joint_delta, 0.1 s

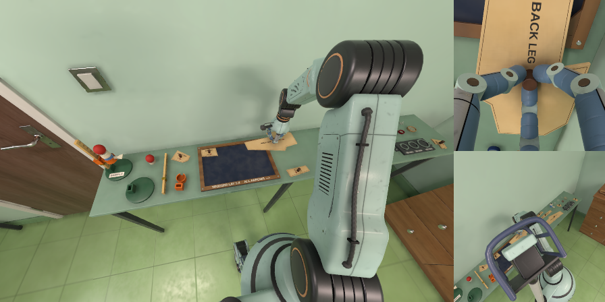R joints 15 34 97 3 42 7, 500 -136 96, 1 0 -100, 92 -39 1, 10, tips 0 -12 146, 11 6 146, -12 7 146. Torso joints 292. Base. Camera 42 198 713, 57 -10 -82, -17 -98 0

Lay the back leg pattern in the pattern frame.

R433488524493491581490t500508496i490494494m510495495 B500500500
